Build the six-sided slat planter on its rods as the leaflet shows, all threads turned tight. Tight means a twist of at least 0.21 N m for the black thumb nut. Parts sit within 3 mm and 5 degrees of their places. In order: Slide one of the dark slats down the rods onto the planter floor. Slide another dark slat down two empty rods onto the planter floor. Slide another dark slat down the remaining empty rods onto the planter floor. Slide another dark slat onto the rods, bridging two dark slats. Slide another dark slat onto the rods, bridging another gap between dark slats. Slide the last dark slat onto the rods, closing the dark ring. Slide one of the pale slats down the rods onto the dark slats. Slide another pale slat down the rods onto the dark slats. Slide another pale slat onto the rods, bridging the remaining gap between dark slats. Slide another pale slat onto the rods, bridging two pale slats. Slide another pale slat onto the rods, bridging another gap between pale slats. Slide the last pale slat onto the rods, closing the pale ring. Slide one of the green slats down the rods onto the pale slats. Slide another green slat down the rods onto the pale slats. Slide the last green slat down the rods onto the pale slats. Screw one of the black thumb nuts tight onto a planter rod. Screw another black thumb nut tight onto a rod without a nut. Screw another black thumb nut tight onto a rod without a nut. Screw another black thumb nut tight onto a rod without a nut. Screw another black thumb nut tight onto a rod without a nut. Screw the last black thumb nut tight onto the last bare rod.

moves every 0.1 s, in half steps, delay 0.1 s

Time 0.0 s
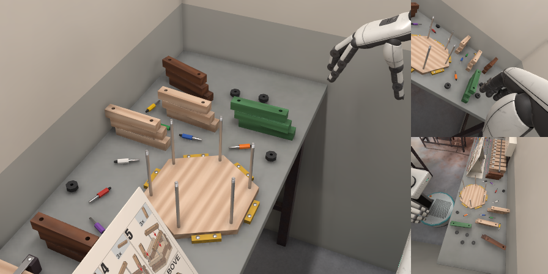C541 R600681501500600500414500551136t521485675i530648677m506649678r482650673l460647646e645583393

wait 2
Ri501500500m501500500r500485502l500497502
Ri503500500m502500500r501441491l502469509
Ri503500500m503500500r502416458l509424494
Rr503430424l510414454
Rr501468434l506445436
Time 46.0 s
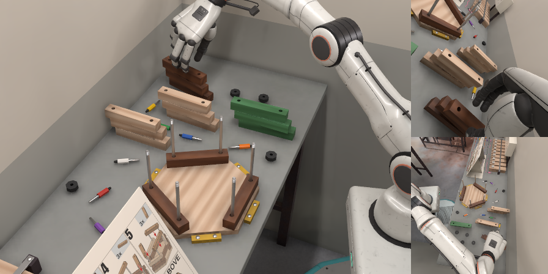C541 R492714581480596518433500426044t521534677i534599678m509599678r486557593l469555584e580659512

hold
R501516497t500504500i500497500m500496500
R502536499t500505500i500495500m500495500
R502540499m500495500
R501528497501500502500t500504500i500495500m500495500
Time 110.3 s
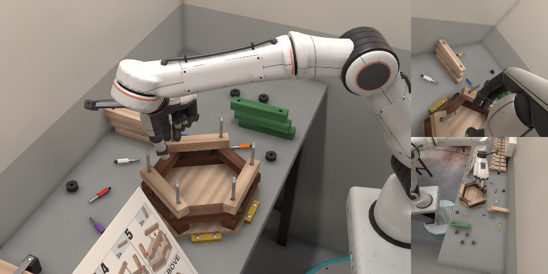C541 R479698468514599499509499600045t522533676i534599678m509600678r486557594l470555585e575627443

R460492536501418502500
R461492540501416502500
R466494542501416502500
R470496545503418501500
R475496543503424503500
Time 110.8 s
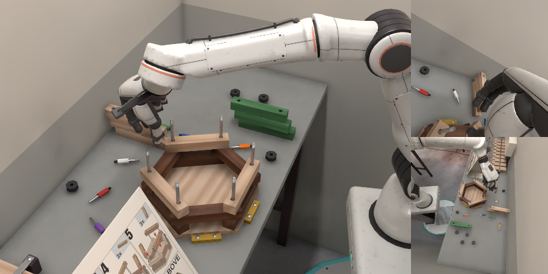C541 R468697478514598510436501577045t522533676i534599678m509600678r486557594l470555585e586621448

R479496542501430504500
R485498540501438504500
R487498541501444504500
R488498538501448504500
R490500538501452504500
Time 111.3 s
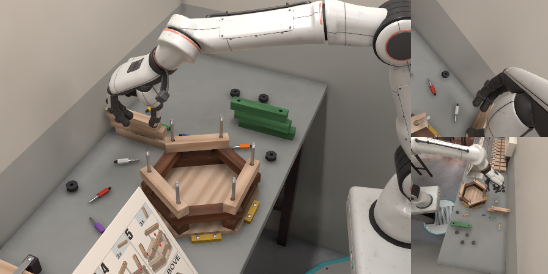C541 R462697489506598519403501525045t522533676i534599678m509600678r486557594l470555585e591619454

R492502537501454504500
R495502538501454504500
R495502540501452504500
R496504542501452502500
R496504542501450502500
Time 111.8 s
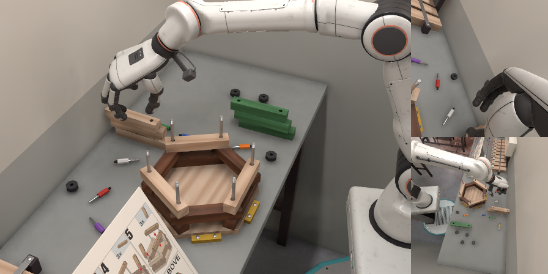C541 R459697499495597522402500480045t522533676i534599678m509600678r486557594l470555585e589621461

R498506546501448502500
R500510551501444502500
R502514557501438502500
R502518559501438502500
R504524558501438502500
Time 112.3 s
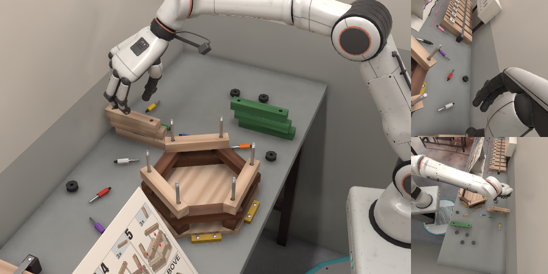C541 R457699512483597519425500434045t522533676i534599678m509600678r486557594l470555585e578630474

R508532550501450502500
R507546536500470500500
R504550518500488500500
R502550506
R503538501
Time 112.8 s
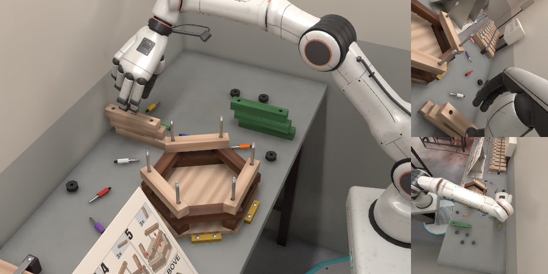C541 R457709522475596512455499411045t522533676i534599678m509600678r486557594l470555585e568645487

R502520499
hold
hold
hold
R504516499t500504501i500495500m500494500
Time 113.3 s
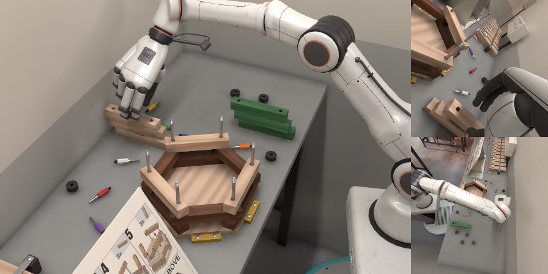C541 R457714523475596512455499411045t522533676i534599678m509600678r486557594l470555585e568645487

R504536499500498500500i500494500
R502542499t500505500i500494500m500494500
R502532499t499506500i500494500m500494500
R501516497t499506500i500494500m500494500
R501506497t500505500i500494500m500494500
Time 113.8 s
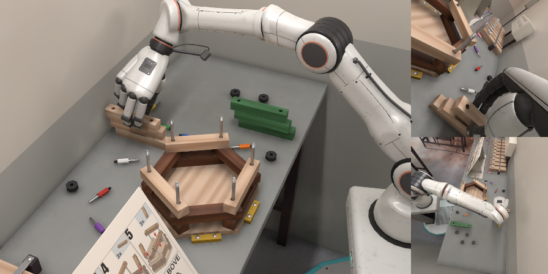C541 R458723523475596512455499411030t521540677i534591678m509591679r486557594l470555585e567646488

R502502499t500501499i500494499m500499499
Rt501515496i499493498m499493497r500500498l501500499
Rt503531490i498488495m499487494r500500496l501500496
Rt505542484i497482493m499481492r500500496
Rt505540485r500500496l501501496
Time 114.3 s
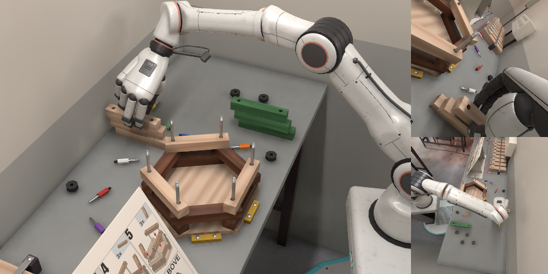C541 R457723523475596512455499411024t521542676i534588678m509588678r486557591l470556582e567647488

Ri497481493r500500496l501501496
R501494497r500500496
R503480497r499501496l500501497
R504460492500502500500r499501496l500501497
R507440474500518500500
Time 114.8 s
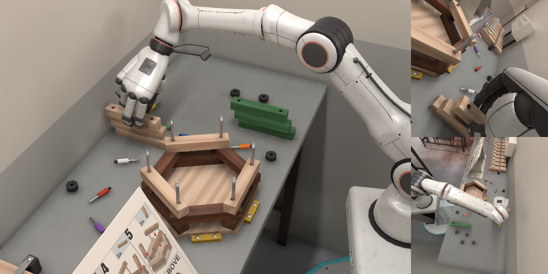C541 R458721522475596512455499411023t521543676i534588678m510588678r486557585l470557577e567646488

R513430453500536500500r500501496l500501497
R517426436501548502500
R519432431499554503500
R521440430499556503500r499502499l500501499
R519448436501552502500
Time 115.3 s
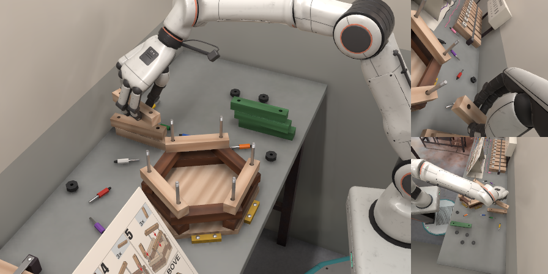C541 R462704509481596519424498435023t521543676i534588678m510588678r486558581l469559573e581628473

R517454441501546504500
R514462446501544502500r500502499
R515464448501542502500
R513468453503540501500
R513470453503540501500
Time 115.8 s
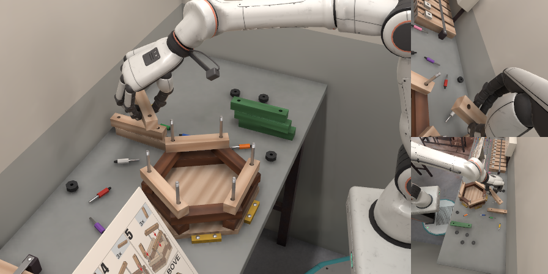C541 R465695496489596526405497469023t521543676i534588678m510588678r486561580l469559573e597617458

R513474453501540502500
R513478453500540500500
R513480453500540500500
R513484455502540499500
R514494452502546499500
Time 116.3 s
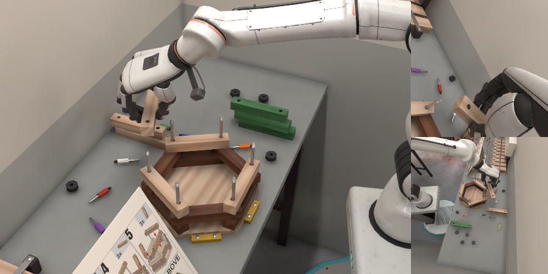C541 R469688482499596529400496509023t521543676i534588678m510588678r486561579l469559573e604615451

R513506448503552501500
R510520458503542501500
R506530476502524499500
R505528492
hold
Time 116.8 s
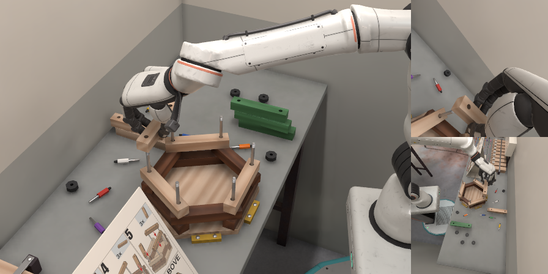C541 R472692473508595529409495542023t521543676i534588678m510588678r486561579l469559573e601616447

R503500501499500498500
hold
hold
R502500499502500499500
R502504499502502499500
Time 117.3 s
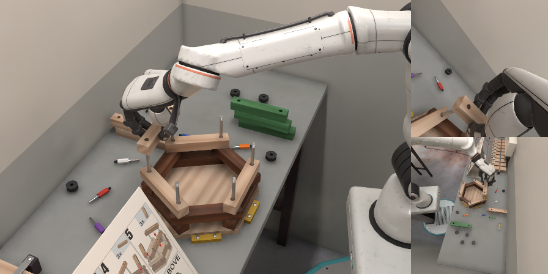C541 R472693473509595529409496542023t521543676i534588678m510588678r486561579l469559573e600616447

R502508499
R501508502
R503510501
R503510501
R502510499
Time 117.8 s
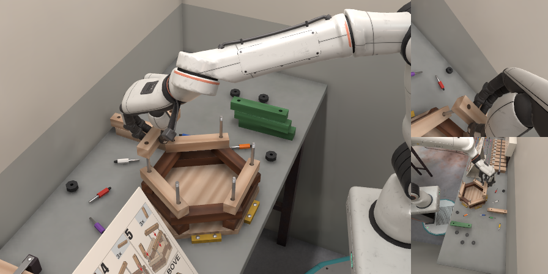C541 R472696472509595529410496543023t521543676i534588678m510588678r486561579l469559573e599616447

R502508499
R503508501
R503510501
R503510501
R504506499
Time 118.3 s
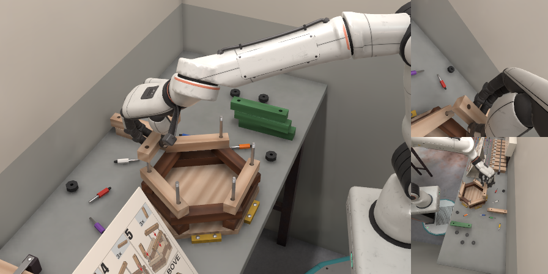C541 R472699472509595529410496543023t521543676i534588678m510588678r486561579l469559573e599616447

hold
R503498501
hold
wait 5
R501520504497500497500
R499544504492500495500
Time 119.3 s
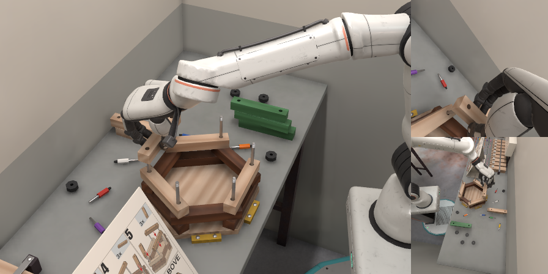C541 R472700472509595529410496543023t521543676i534588678m510588678r486561579l469559573e599616447

R499558504493500494500
R501550504
R503530503
hold
hold
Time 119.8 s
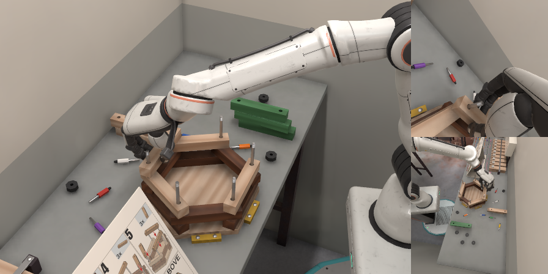C541 R472712473513596526410501543023t521543676i534588678m510588678r486561579l469559573e594618447

hold
R502500499t504530490i498485495m499485494
Rt501510497i499495498m499495498
R503500501t500499500i500501500m500501500
R503498501t500499500i500501500m500501500
R503494501t500499500i500502500m500502500
R503490501t500499500i500502500m500502500
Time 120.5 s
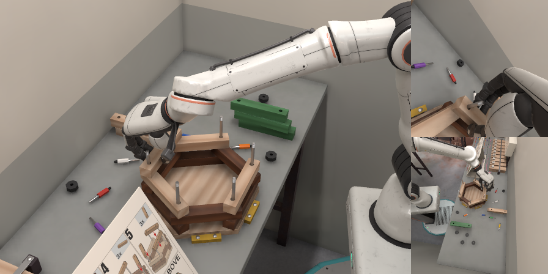C541 R472712473513596526410500543028t521540677i534589678m509589678r486561579l469559573e594618447

R501474502t500496500i500506500m500506500r500499502l500499502
R501456504500498500500t500491500i500509500m500509500r500500505l500500504
R499432515498490501500t500493500r500498505l501497507
R498418529496478501500t500497500r500497509l502496506
R496436542496466501500l501498506
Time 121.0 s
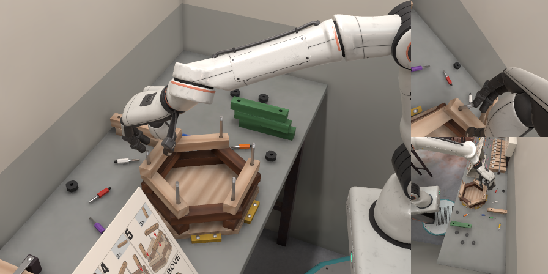C541 R471703474512596526408500540044t521533677i534598678m509598678r486560584l469558577e597617448

R494462549496458501500r500501505l501499505
R495486551494458502500r500500503l500500503
R495494551494458502500r500500503l501500502
R496502548496460501500r500499502
R494508547496460501500
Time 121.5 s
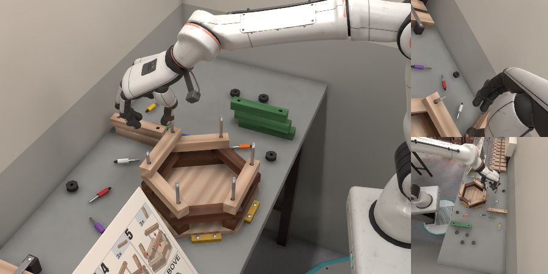C541 R469694484503597525400501508045t521533677i534599678m509600678r486558592l470555584e601616452

R494514547494462502500
R494520549494460500500
R493524551494456500500
R491526552496454499500
R493534556495450498500
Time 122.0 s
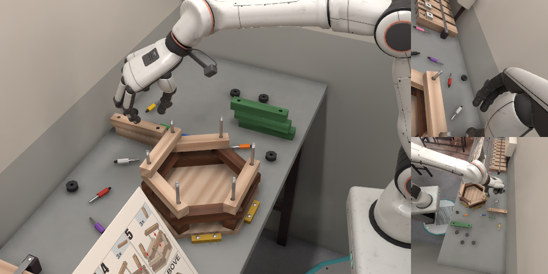C541 R467698498493598520406500466045t521533677i534599678m509600678r486558593l470556584e594619460

R492542560494446496500
R491548567494442496500
R490548559495446498500
R493548550495454498500
R493546545496458495500
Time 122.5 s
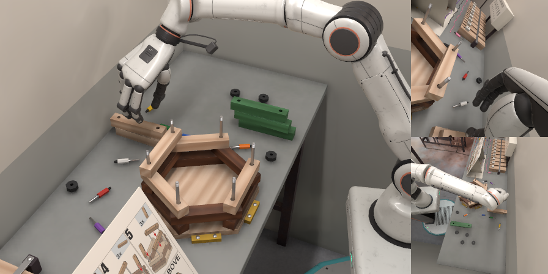C541 R463709513487598511434500425045t521533677i534599678m509600678r486558593l470556584e575634479

R494544541498462494500
R496546531499470496500
R498540518499480496500
R501524508
hold
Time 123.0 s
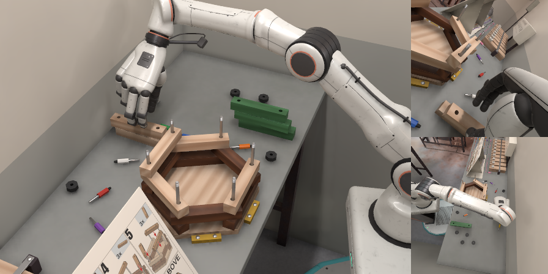C541 R461720523487599504461499408045t521533677i534599678m509600678r486558593l470556584e561656492

hold
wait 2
R502498499
R501498497
hold
hold
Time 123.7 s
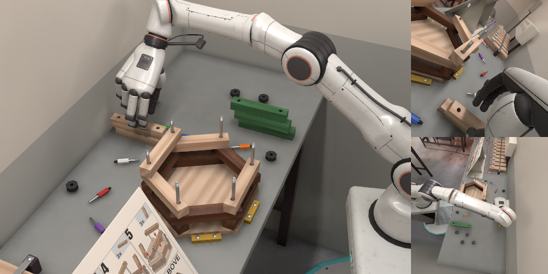C541 R461722523488599504461499408045t521533677i534599678m509600678r486558593l470556584e561658492

hold
R501518497t500504500i500497500m500496500
R501536497501502502500t500505500i500496500m500494500
R501542497t500505500i500496500
R502528499501502502500t500505500i500496500m500494500
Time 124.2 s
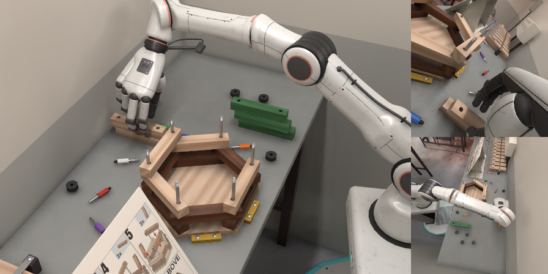C541 R461726522488599505461499408039t521536677i534597678m509596678r486558593l470556584e561657492

R502518499t500504500i500496500m500494500
R502508499t500504500i500496500m500494500
R502502499t500504500i500496500m500494500
Rt500499500i500496500m500500499
Ri500496500
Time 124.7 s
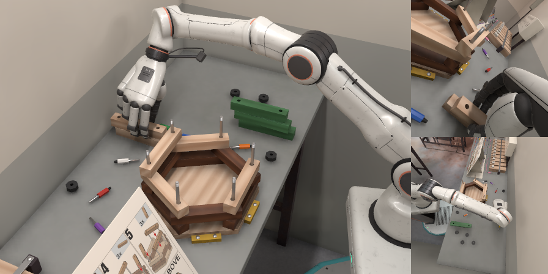C541 R461731522487599505460499408028t521541677i534591678m509589679r486558593l470556584e561657492

Rt500502499i500501500m499497499
Rt501518495i499495498m499490497r500500498l500500499
Rt503532490i498488496m499484494r500500496l500500496
R502496499t504541485i497482494m499480491r500500496l501500496
R502478499i497482494r500500496l501501496
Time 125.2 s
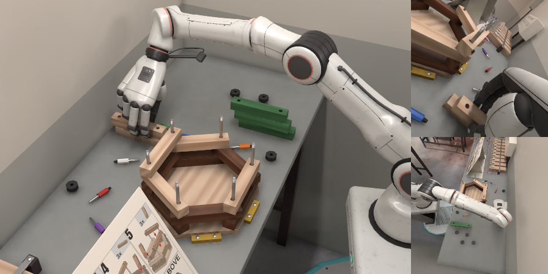C541 R461731523487599505460499408025t522543676i534589678m509588678r486558592l470556583e561657492

R503454497t504538486r500500496l501501496
R507420489r500501496
R513394478500498500500r500501496l500501497
R525384459500494500500r499501496l500501497
R536388440500490500500
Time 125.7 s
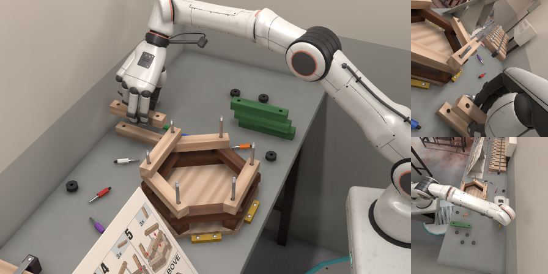C541 R462716521487599505460499408024t522544676i533589678m509588678r486558585l470557577e563653490

R546406423500486500500r499501496l500501497
R555418407497484499500
R560436397497482499500
R563450392497482499500t503538486m499479491r500502499l500501499
R567462386497480499500
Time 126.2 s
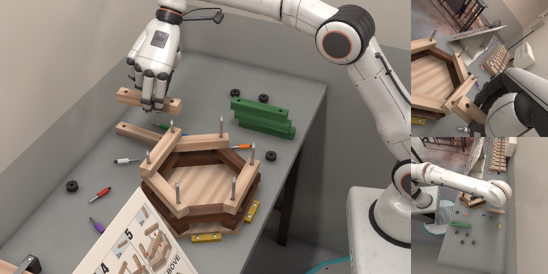C541 R474692500485599503472499404024t522544676i533589678m509588678r486559580l469559573e576633477

R567474386497480499500
R569484385496480499500
R571492385495478498500
R571502385495478498500
R567510386495478498500
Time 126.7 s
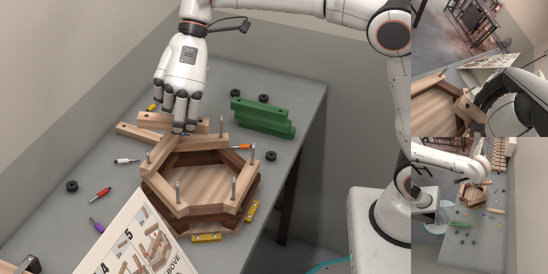C541 R492686469483599499490498401023t522543676i533589677m510588678r486561580l469559572e594619461

R564518391496480499500
R560524401497480499500
R545528430497486497500
R525528459495492498500
R511518483
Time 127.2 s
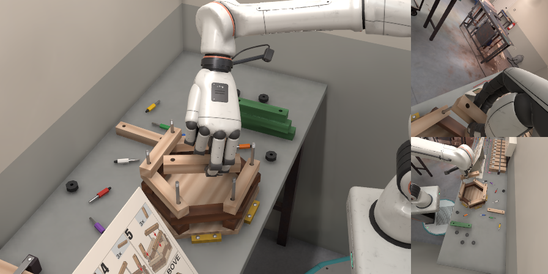C541 R507691443483599496507497400023t522544676i533589677m510588678r486561580l469559572e608614452

R504506494497498499500
hold
hold
R503500501
R503502503499496503500
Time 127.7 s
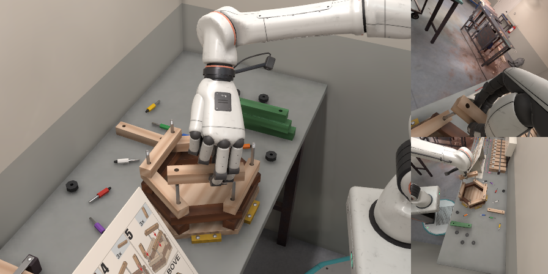C541 R509694440484599494509495401023t522543676i533589677m510588678r486561580l469559572e608614451

R504506505497494503500
R501508504
R501510502
R503510501
R503510501t502537485m498479489r500501499
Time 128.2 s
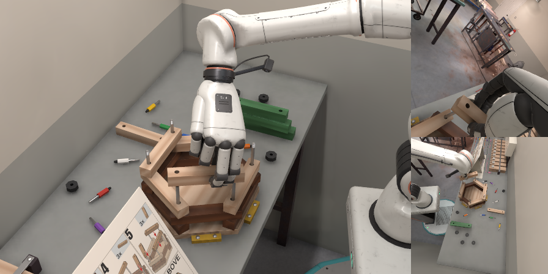C541 R509696441483598492512494401023t522543676i533589677m510588678r486561580l469559572e607614452

R503510501
R503510501
R503510501501498502500
R503510501
R503508501500500500500
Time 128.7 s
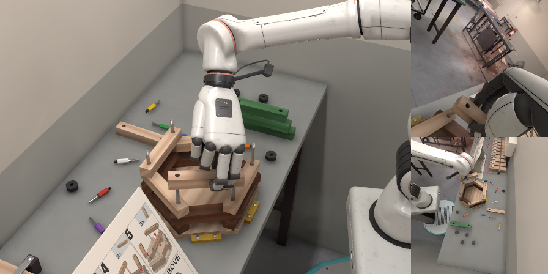C541 R509699441483598492512494401023t521543676i533589677m509588678r486561579l469559572e607614452

R501504502
hold
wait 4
R503498501
hold
hold
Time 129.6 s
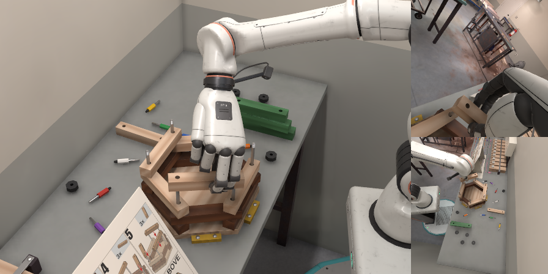C541 R509701441483598492512494401023t521543676i533589677m509588678r486561579l469559572e607615452

hold
R502522499506500498500
R499546498509500497500
R499558498508500497500
R501550497
R502530499
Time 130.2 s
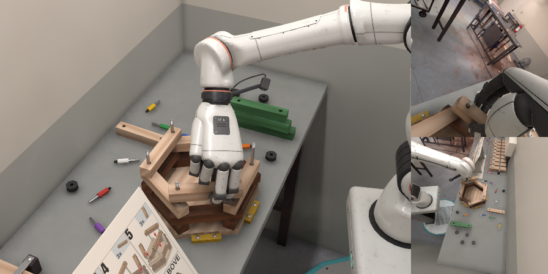C541 R509710441485599497512499401023t521543676i533589677m509588678r486561579l469559572e604615452

R503510501
R503498501t502537486i498483494
hold
Rt501528491i498487496m499483493
R500500500t500510498i499496499m500494498
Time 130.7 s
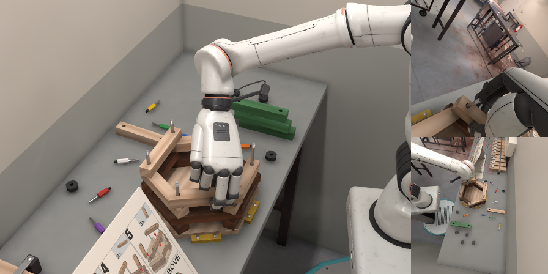C541 R509713441485599497512499401023t521543676i534588677m509588678r486561579l469559572e603615452

R500502500t500499500i500501500m500501500
R503500501i500502500
R503498501t500499500i500502500m500502500
R503496501t500499500i500502500m500502500
R500490500t500495500i500505500m500507500r500499502l500499502
R501476502t500491499i500509500m500510499
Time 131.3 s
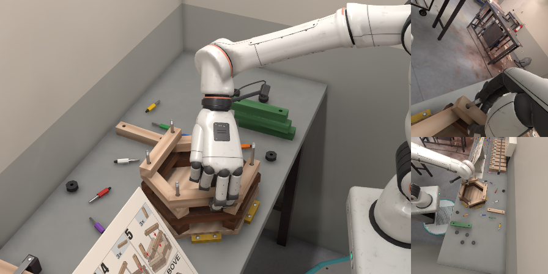C541 R509713441485599497512499401029t521540677i533591678m509591678r486561579l469559572e603615452

R499460504500502500500t500493500i500507501m500508500r500497508l501497507
R490434521501510497500t500497500i500504500r500498505l501499504
R478412540500522494500r500496506l501498507
R460418570500534489500r500497505l501499506
R445438595500542487500
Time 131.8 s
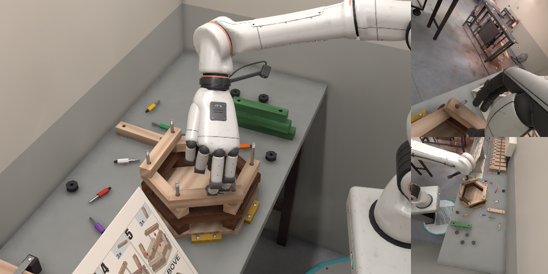C541 R506699445486599498504499400046t521533676i533599678m509600678r486558587l469557579e605615452

R436468609500542487500r500500503
R434488616500542489500r500501502l501500501
R434508616499538492500r500501502
R433518618500532494500r500501502
R436530615501524496500
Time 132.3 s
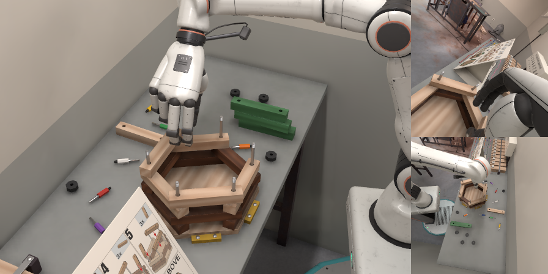C541 R490690473498600500467499405046t521533676i533600678m509600678r486556592l470556584e590621463

R439540612501518497500
R441552611
R442560604
R449570593503502503500
R453578586
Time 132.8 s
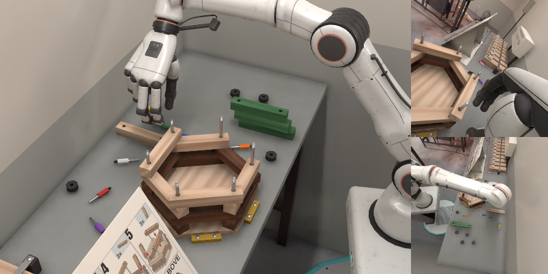C541 R474701502502600499455499411046t521533676i533600678m509600678r486557593l470556584e570639481

R460590572
R469598556
R483584534
R491562516
R497532503
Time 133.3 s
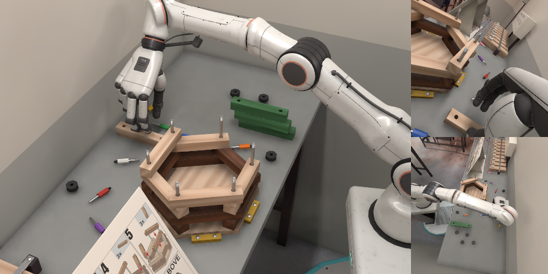C541 R464724520501600499455500411046t521533676i533600678m509600678r486557593l470556584e558663493

hold
R502500499
hold
hold
hold
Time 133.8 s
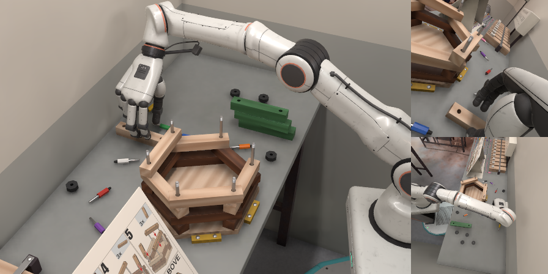C541 R464729521500600500455500411046t521533676i533600678m509600678r486557593l470556584e558663493

R501498497
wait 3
R501516497t501504500i500497500m500495500
R501536497i500496500
R501542497t500504500m500495499
R501532497t500503500i500496500m500495499
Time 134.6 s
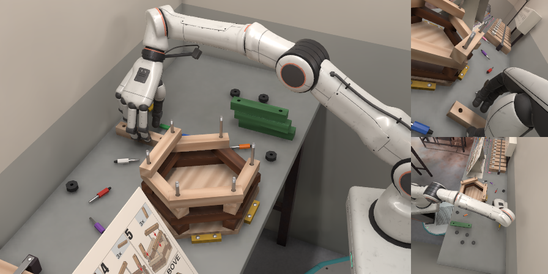C541 R463732520500600500454500411040t521536676i533597678m509596678r486557593l470556584e558663493

R501518497t500503500m500495500
R502510499t500503500i500496500
Rt500504500i500496500m500496500
Rt500504500m500495500
Rt499500500i500496500m501500500
